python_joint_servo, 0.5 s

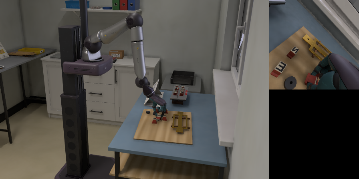R joints 16 63 -5 106 -32 -29 10, 532 -126 32, 1 -7 -100, 100 8 0, 7, tips 15 30 124, 15 62 126, 7 43 74, -10 40 66, -21 39 59. Torso joints 845. Base. Camera 750 -1660 750, -22 91 -34, 97 24 1
arm.servo_j([0.286, 1.091, -0.091, 1.846, -0.559, -0.500, 0.181])
arm.gripper.move(0.007)
arm.move_thumb(0.015, 0.030, 0.124)
arm.move_index(0.015, 0.062, 0.126)
arm.move_middle(0.007, 0.043, 0.074)
arm.move_ring(-0.010, 0.040, 0.066)
arm.move_little(-0.021, 0.039, 0.059)
torso.move(0.845)
base.move(0.000, 0.000, 0.000)

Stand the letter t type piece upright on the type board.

arm.servo_j([0.231, 1.051, -0.129, 1.882, -0.504, -0.491, 0.152])
arm.gripper.move(0.000)
arm.move_thumb(0.016, 0.043, 0.121)
arm.move_index(0.018, 0.049, 0.122)
arm.move_middle(0.007, 0.043, 0.069)
arm.move_ring(-0.010, 0.040, 0.061)
arm.move_little(-0.021, 0.040, 0.055)
